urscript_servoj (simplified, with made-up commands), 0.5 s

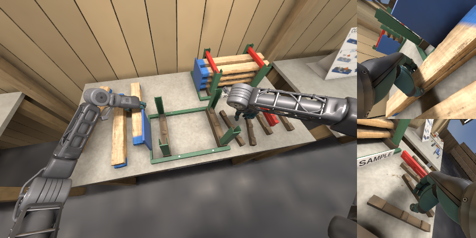R joints 108 59 -120 111 69 -103 131, 477 -383 79, -10 -2 -99, 12 -99 1, 32, tips 15 23 124, 23 70 125, 6 70 125, -10 40 66. L joints 50 31 -41 79 75 -71 -67, 648 155 45, 33 2 -94, -4 100 0, 49, tips 15 -14 124, 24 -78 126, 6 -78 125, -11 -42 57. Torso joints 317. Base. Head -10 60. Camera 226 -12 604, 49 -9 -87, -17 -98 0
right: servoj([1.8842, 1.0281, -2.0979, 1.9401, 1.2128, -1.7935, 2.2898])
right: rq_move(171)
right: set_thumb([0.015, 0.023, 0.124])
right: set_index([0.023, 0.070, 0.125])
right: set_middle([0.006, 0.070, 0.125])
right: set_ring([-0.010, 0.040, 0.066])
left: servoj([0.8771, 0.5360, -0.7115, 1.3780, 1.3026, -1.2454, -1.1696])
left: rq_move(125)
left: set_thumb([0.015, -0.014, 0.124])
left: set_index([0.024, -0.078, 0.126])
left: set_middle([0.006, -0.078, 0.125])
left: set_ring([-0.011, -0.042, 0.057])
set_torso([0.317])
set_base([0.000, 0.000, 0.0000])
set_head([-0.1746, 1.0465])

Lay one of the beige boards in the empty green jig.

right: servoj([1.8212, 0.9404, -2.0730, 1.9397, 1.2657, -1.8103, 2.3278])
right: set_thumb([0.014, 0.023, 0.124])
right: set_middle([0.006, 0.071, 0.125])
right: set_ring([-0.010, 0.040, 0.065])
left: servoj([0.8780, 0.5358, -0.7112, 1.3774, 1.3029, -1.2452, -1.1703])
left: rq_move(163)
left: set_thumb([0.017, -0.044, 0.118])
left: set_index([0.023, -0.063, 0.123])
left: set_middle([0.006, -0.062, 0.121])
left: set_ring([-0.011, -0.042, 0.056])
set_base([0.000, 0.000, -0.0004])
